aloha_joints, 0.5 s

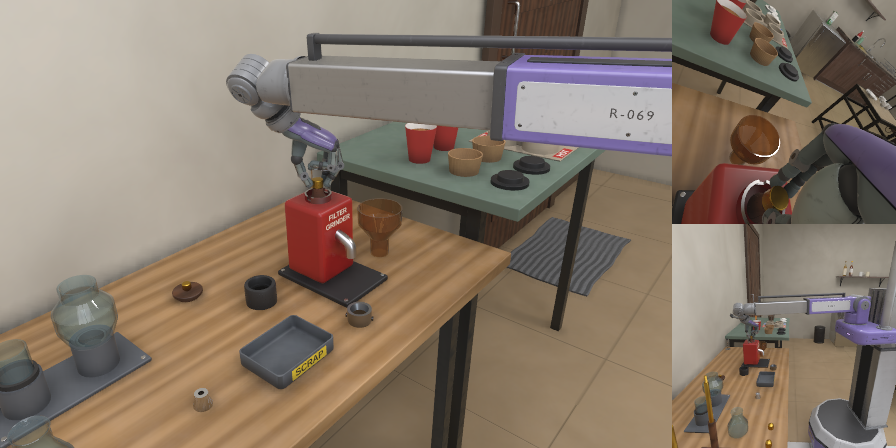R joints 1 88 298 -28 -112 129, 762 -102 210, 1 0 -100, -71 -71 -1, 18, tips 14 31 122, 23 63 123, 6 64 123, -9 31 78, -18 33 70. Torso joints 705. Base. Camera 241 734 620, 45 -77 -46, -87 -49 -3
[0.018, 1.529, 0.298, -0.483, -1.956, 2.251, 0.19, 0.014, 0.031, 0.122, 0.023, 0.063, 0.123, 0.006, 0.064, 0.123, -0.009, 0.031, 0.078, -0.018, 0.033, 0.070, 0.705, 0.000, 0.000, 0.000]

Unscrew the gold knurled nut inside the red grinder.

[0.026, 1.530, 0.308, -0.452, -2.002, 2.324, 0.00, 0.016, 0.050, 0.115, 0.023, 0.053, 0.120, 0.006, 0.056, 0.119, -0.009, 0.030, 0.073, -0.016, 0.031, 0.064, 0.705, 0.000, 0.000, 0.000]
